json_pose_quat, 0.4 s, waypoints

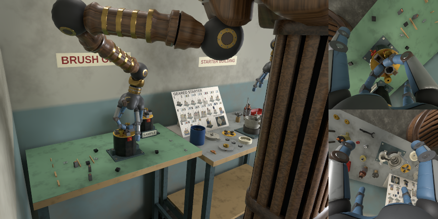R 389 -636 1060, 0 0 -100, 44 90 0, 195, tips 0 -110 179, 109 0 179, 0 109 179, -109 0 179. L 535 334 940, 3 24 -97, 4 97 24, 5, tips 0 13 164, 121 0 175, 0 -12 164, -128 0 172. Base. Camera -393 791 1373, 77 -56 -31, -58 -81 3
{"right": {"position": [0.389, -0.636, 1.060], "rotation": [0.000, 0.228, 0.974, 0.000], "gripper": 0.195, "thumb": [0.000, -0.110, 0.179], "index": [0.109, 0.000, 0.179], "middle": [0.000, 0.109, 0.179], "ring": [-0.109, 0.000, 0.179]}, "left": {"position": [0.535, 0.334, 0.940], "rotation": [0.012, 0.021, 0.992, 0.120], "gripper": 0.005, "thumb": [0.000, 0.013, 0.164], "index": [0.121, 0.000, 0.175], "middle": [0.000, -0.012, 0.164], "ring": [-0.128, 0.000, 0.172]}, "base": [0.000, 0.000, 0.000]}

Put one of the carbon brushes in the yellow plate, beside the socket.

{"right": {"position": [0.390, -0.636, 1.060]}, "left": {"gripper": 0.002, "ring": [-0.129, 0.000, 0.171]}}
